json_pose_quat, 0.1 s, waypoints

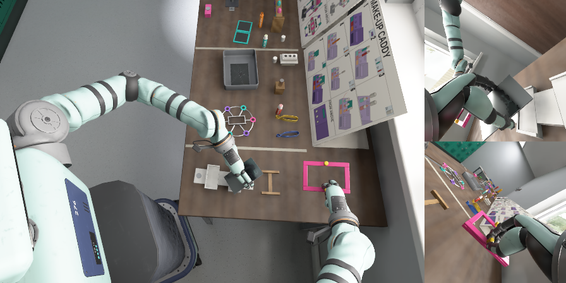R 698 -126 101, 32 25 -91, 38 85 36, 1, tips 13 33 103, 22 49 107, 5 43 104. L 500 21 63, 26 -31 -91, -8 94 -34, 68, tips 13 2 105, 18 -79 106, 4 -80 105. Base. Camera 362 -134 850, 11 35 -93, 92 -39 -4
{"right": {"position": [0.698, -0.126, 0.101], "rotation": [0.133, 0.220, 0.953, 0.160], "gripper": 0.001, "thumb": [0.013, 0.033, 0.103], "index": [0.022, 0.049, 0.107], "middle": [0.005, 0.043, 0.104]}, "left": {"position": [0.500, 0.021, 0.063], "rotation": [0.124, -0.061, 0.977, -0.165], "gripper": 0.068, "thumb": [0.013, 0.002, 0.105], "index": [0.018, -0.079, 0.106], "middle": [0.004, -0.080, 0.105]}, "base": [0.000, 0.000, 0.000]}

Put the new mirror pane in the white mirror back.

{"right": {"position": [0.699, -0.127, 0.101], "rotation": [0.128, 0.222, 0.954, 0.155], "gripper": 0.000, "thumb": [0.013, 0.036, 0.102], "index": [0.019, 0.040, 0.104], "middle": [0.005, 0.044, 0.104]}, "left": {"position": [0.469, 0.039, 0.058], "rotation": [0.070, 0.138, 0.985, -0.073], "gripper": 0.054, "thumb": [0.013, -0.005, 0.105], "index": [0.018, -0.076, 0.106], "middle": [0.004, -0.079, 0.105]}}
